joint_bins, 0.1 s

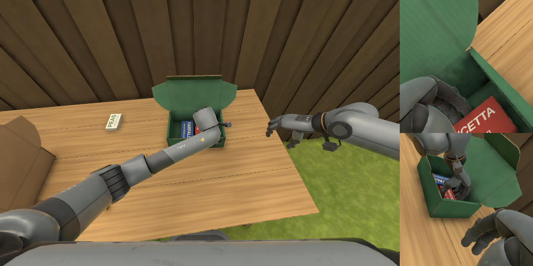R joints -15 96 -3 129 95 -33 -16, 456 -302 153, 3 4 -100, 70 71 5, 63, tips 17 7 124, 27 87 125, 6 87 125, -16 87 121. L joints 37 13 -57 81 5 -74 67, 597 -37 32, -1 0 -100, -100 -2 1, 51, tips 18 -13 124, 27 -81 125, 6 -82 125, -16 -82 121. Torso joints 674. Base. Head -1 53. Camera 124 -1 640, 60 -1 -80, -1 -100 0

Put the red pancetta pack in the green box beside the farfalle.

128 128 128 128 128 128 128 169 128 128 128 128 128 128 128 128 128 128 128 128 127 127 127 126 127 130 129 97 127 128 128 128 128 128 128 128 128 128 128 128 128 128 128 128 128 128
